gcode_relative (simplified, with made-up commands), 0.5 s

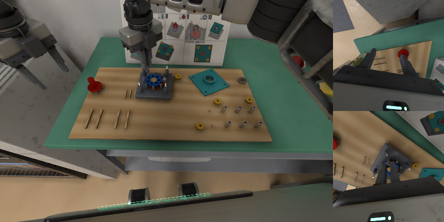R 507 18 94, 0 0 -100, 59 -81 0, 11. L 438 276 127, 0 1 -100, 85 -53 0, 67. Base. Head -6 56. Camera 111 -8 390, 56 -6 -83, -11 -99 0

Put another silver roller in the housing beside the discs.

T1 G91 G1 X-0.1 Y0.7 Z-4.2 A0.0 B0.0 C-0.5 S0.0
T2 G91 G1 X0.0 Y0.0 Z0.0 A0.0 B0.0 C0.0 S66.6
